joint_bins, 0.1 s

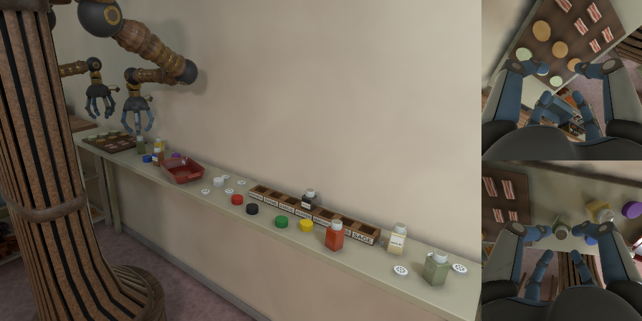R joints -5 62 -94 87 62 -85 -139, 475 250 1002, 0 0 -100, -59 -81 0, 61, tips 0 -40 179, 40 0 178, 0 41 179, -40 0 178. L joints -75 -55 81 116 54 -97 101, 441 560 1035, 1 0 -100, 0 -100 0, 75, tips 0 47 179, 47 0 179, 0 -47 179, -47 0 179. Torso joints 574. Base. Camera -476 -1263 1531, 71 59 -39, 64 -77 1

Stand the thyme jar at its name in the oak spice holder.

127 127 128 127 128 129 127 73 128 131 128 125 128 128 128 125 128 131 128 128 128 128 128 128 128 128 128 98 128 128 128 128 128 128 128 128 128 128 128 128 128 128 128 128
